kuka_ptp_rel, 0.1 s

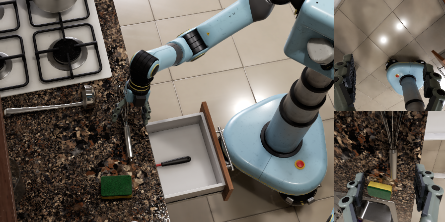R joints 50 32 84 30 -111 -45, 603 -453 527, 36 0 -93, -63 74 -24, 81. L joints 52 0 66 0 -115 0, 614 241 401, 0 0 -100, 0 -100 0, 104. Torso joints 402. Camera 1255 -41 2103, -42 -18 -89, -51 86 6

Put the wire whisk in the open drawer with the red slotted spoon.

R: PTP_REL {A1 2.46, A2 -1.58, A3 -5.47, A4 -2.58, A5 -0.49, A6 -2.18}
R: GRIP(44.4)
L: PTP_REL {A1 -0.04, A2 -0.03, A3 0.11, A4 -0.03, A5 -0.06, A6 0.01}
